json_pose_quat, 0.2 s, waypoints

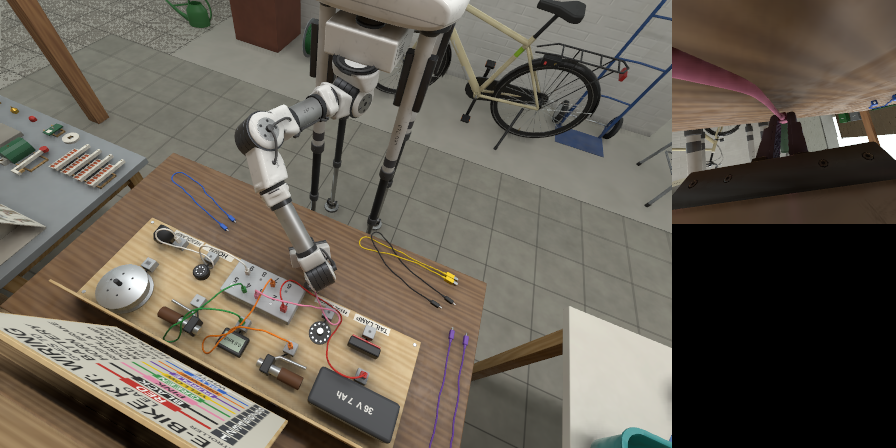R 602 26 825, -62 -53 -58, 65 -76 0, 11. Base. Camera 1041 255 1658, -54 -16 -83, -41 91 9
{"arm": {"position": [0.602, 0.026, 0.825], "rotation": [0.159, 0.833, 0.308, -0.431], "gripper": 0.011}, "base": [0.000, 0.000, 0.000]}

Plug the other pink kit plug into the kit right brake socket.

{"arm": {"position": [0.602, 0.025, 0.875], "rotation": [0.159, 0.832, 0.309, -0.432], "gripper": 0.000}, "base": [-0.001, 0.000, 0.000]}
